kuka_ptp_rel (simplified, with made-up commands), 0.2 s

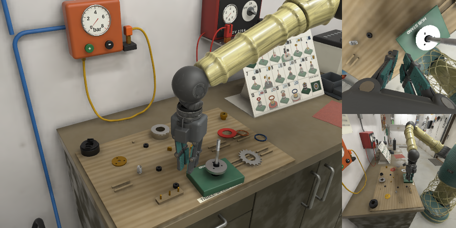R joints 127 37 54 117 -67 -69 146, 636 -115 104, -1 0 -100, -98 -18 1, 16. Torso joints 591. Camera 251 450 654, 53 -68 -51, -78 -62 1

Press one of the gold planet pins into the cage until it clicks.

PTP_REL {A1 -1.67, A2 -1.33, A3 -0.60, A4 -0.68, A5 -1.28, A6 1.62, A7 1.18}
